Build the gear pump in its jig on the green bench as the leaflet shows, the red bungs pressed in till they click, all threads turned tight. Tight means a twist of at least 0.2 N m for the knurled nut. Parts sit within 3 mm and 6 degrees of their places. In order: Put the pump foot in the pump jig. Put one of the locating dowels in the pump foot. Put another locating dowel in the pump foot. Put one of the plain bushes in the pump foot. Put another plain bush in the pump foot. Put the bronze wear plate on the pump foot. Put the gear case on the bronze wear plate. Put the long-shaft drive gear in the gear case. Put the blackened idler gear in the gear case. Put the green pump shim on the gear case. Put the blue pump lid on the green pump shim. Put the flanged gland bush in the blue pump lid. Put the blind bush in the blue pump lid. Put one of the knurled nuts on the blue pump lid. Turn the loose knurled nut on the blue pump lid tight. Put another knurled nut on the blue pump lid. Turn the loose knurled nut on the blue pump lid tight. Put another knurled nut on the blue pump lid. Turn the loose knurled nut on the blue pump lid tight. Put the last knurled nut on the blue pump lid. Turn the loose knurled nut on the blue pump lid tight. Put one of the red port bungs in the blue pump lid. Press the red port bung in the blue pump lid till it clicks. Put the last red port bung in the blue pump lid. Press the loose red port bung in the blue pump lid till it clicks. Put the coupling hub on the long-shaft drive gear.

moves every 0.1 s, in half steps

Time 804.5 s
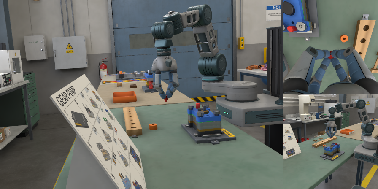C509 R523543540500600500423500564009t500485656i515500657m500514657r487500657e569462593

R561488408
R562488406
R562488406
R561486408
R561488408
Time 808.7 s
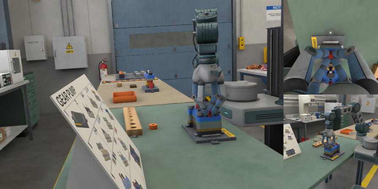C509 R554551493500600499423501564013t500481657i519500657m500514656r487500656e570469562

hold
Rt500501499m500505501r495500501
R500498500m500505502r494500502
R501490498t500501500m500506502
R501482498503500499500r494500502
R499482497
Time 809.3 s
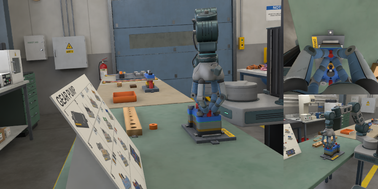C509 R554549493500600499423500564019t500481657i520500657m500519657r481500657e570469562

R499486497m500502500
Rt500499500i501500500m500501500
R500498500t500498500
Rt500498501
Rt500503501i496500500m500495500r505500500
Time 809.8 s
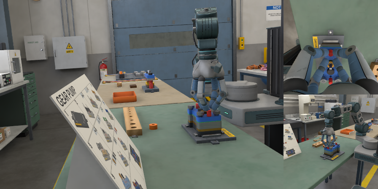C509 R554547492500600500423500564023t500479657i521500657m500521657r479500657e569469562

hold
Rt500505500i496500500
Rt500506500i495500500m500495500r505500500
Rt500506500i495500500m500495500r505500500
Rt500506500i495500500m500495500r505500500
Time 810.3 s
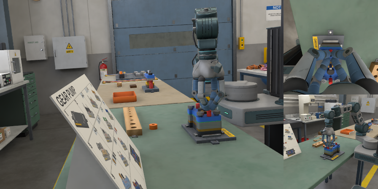C509 R554548493500600500423500564007t500488658i514500657m500513657r487500657e569469562

Rt500506500i495500500m500495500r505500500
Rt500506500i495500500m500495500r505500500
Ri494500500m500494500r506500500
Rt500504498i495500499m500495499r505500499
R500504500t500508496i492500496m500492496r509500496
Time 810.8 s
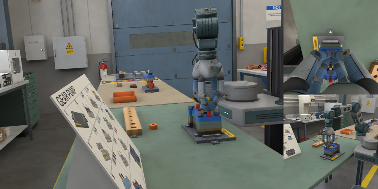C509 R554548493500600500423500564002t500490660i512500660m500511659r488500660e569469562

R500508500t500507496
R500512500t500508497i491500496m500492496
R501516503t500507497m500492496
R501520503t500510495i488500494m500489494r512500493
R498522503r512500494
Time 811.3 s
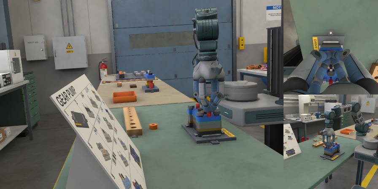C509 R554549492500600499423500564000t500491659i511500659m500510659r489500659e569469562

R498526503
R498530503i489500494
hold
R498530503
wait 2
R498516503
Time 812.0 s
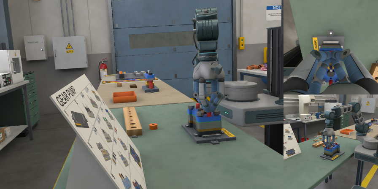C509 R554549492500600498423501564000t500491658i511500659m500510658r489500659e569469562

R497502501
R497500501
R497498501t500509496
R496480502t500510495i488500494m500488494r513500493
R490464508i486500493m500487493r514500492
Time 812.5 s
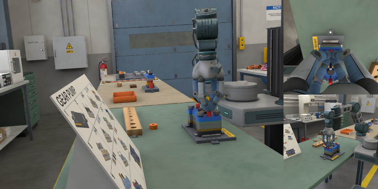C509 R554547493500600500423500564000t500491659i511500659m500510658r489500659e569469562

R467472529t500511494i485500492m500486492r515500492
R443496550t500512493i484500491m500485491r516500491
R429516563t500513493i483500490m500483491r518500490
R428528564i482500489m500482490r519500489e487508539
R429532563t500514492i481500489m500481489r520500488e484506532
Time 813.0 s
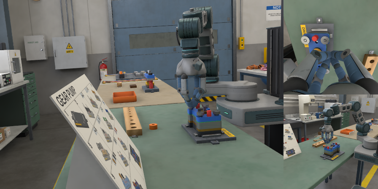C509 R541546503500600500423500564000t500491659i511500658m500510658r489500659e566467570

R430532564t500511494i485500492m500485492r516500491e483506529
R429532563t500502496i494500495m500495495r506500494
R429534563t500487499i511500498m500511499r490500498
R429534563t500477499i521500499m500522499r478500499
R430534561t500478500i521500500m500522500r479500500
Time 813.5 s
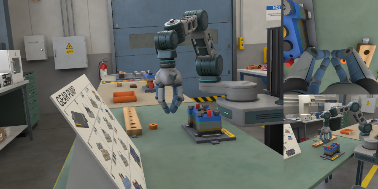C509 R520556521500600500423500564018t500480657i519500657m500518657r482500657e561469577

R431534562500498500500
R435536559
R451534543r498500500
R472530523
R488518509t500501500i499500500m500499500
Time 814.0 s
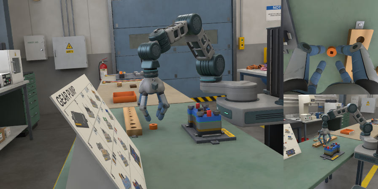C509 R506564534501600500423501563047t500467657i533500657m500533657r467500657e554472581

R496506502i499500500m500499500
hold
hold
R502514501
R502528501
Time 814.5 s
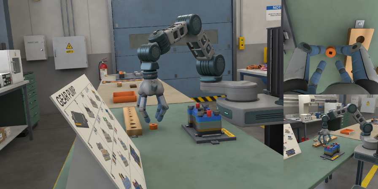C509 R506566534500600500423500563046t500468657i532500657m500532657r467500657e553473581

R502534501
R500532500
R500524500
R500512500
hold
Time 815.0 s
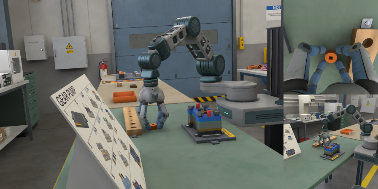C509 R506573534500600500423500564046t500468657i532500657m500532657r467500657e552475579

hold
Rt500504500i495500500m500496500r505500500
hold
Rt500504500i495500500m500496500r505500500
Rt500504500i495500500m500496500r505500500
Rt500504500i495500500m500496500r505500500
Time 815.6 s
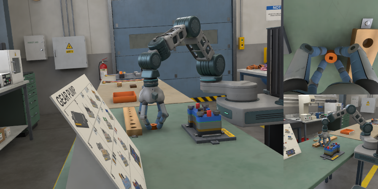C509 R506573535500600500423500564036t500472657i527500657m500528657r472500657e552475579

Rt500504500i495500500m500496500r505500500
Rt500504500i495500500m500496500r505500500
Rt500499500i499500500m500499500r501500500
Rt500507497i488500495m500489496r512500495
R500502500t500514493i477500488m500478489r523500488
Rt500519490i469500482m500471483r530500482
Rm500472484
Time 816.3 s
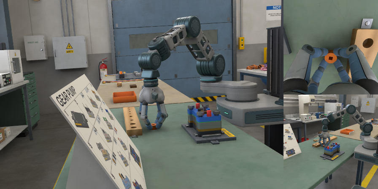C509 R506573534500600500423500564027t500477656i523500657m500523657r477500657e552475579

Ri471500483
hold
hold
R504476498
R512450491
R533430480500498500500e532478509
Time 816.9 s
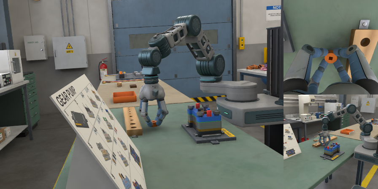C509 R507568534500600500423500564027t500477656i523500657m500523657r477500657e554473580

R554424467500496500500
R567428456500494500500
R578440450500492500500
R582452446500492500500
R585456446501492498500
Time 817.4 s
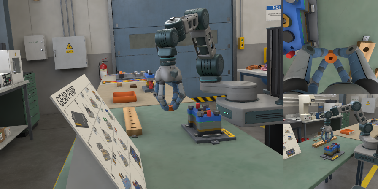C509 R525551522499600500419500559027t500477656i523500657m500523657r477500657e564466580

R585458446501492498500
R583460445500492500500
R588466445500492500500
R585476446501492498500
R564496458
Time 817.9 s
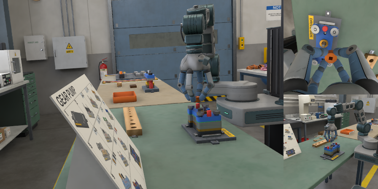C509 R546542509500600500416500554027t500477656i523500657m500523657r477500657e571464575

R537512476500496500500
R515514490
R504506498
hold
hold
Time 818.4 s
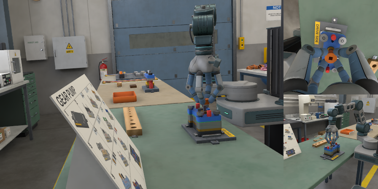C509 R553544505500600500414499552027t500477656i523500657m500523657r477500657e572464572

hold
hold
R500502500500502500500t500516492
R500506500
R500510500
R500510500
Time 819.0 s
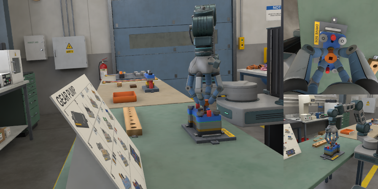C509 R553545505500600500415500552027t500477656i523500657m500523657r477500657e571464572

R500508500
R500508500
R500510500
R500510500e503508499
R500508500
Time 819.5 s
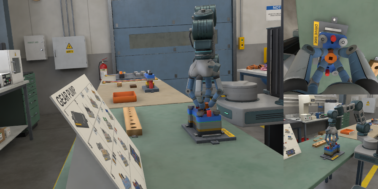C509 R553548505500600500415500552027t500477656i523500657m500523657r477500657e572465572

R501508503
R500510500
R500510500
R500508500
R500508500
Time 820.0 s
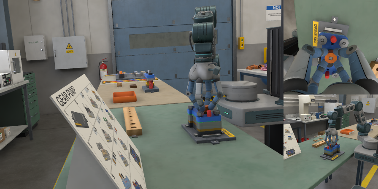C509 R553550505500600500415500552027t500477656i523500657m500523657r477500657e572466571

R500506500
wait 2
R499502502
R499500502t500512495i477500488m500479489r522500489
Rt500504499i492500497m500492497r508500497
R500500500t500499500i501500500m500501500r499500500
Rt500497500i503500500m500503500r497500500
Rt500495500i505500500m500505500r495500500
Rt500493500i508500500m500506500r493500500
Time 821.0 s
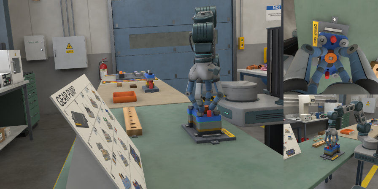C509 R553551505500600500415500552034t500474657i526500658m500527657r473500657e572466571

Ri506500500
Rt500497501r497500500
R502496501i501500500
R503478502
R506458501t500494500i506500500m500506500r494500500
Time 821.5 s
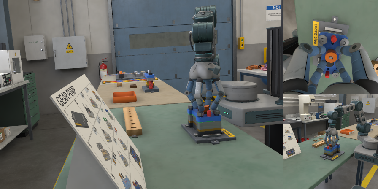C509 R553549505500600500415500552044t500468658i532500658m500531657r468500658e572466572

R512434500t500482500i518500500m500518500r482500500
R519420499t500473500i527500500m500527500r473500500
R525412501
R527418502
R522440501
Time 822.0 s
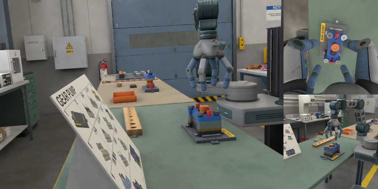C509 R558529505500600500415500552097t500441658i558500658m500557657r443500658e574461576

R515466502
R509486501
hold
R500500500
hold
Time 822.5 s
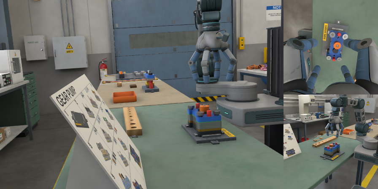C509 R560524505500600500415500552099t500441658i559500658m500559657r441500658e574461576

hold
hold
hold
hold
hold
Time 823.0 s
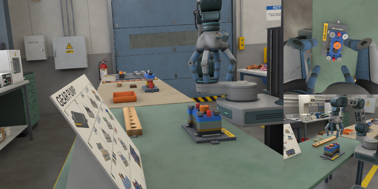C509 R560524505500600500415500552099t500441658i559500658m500559657r441500658e574461576

done
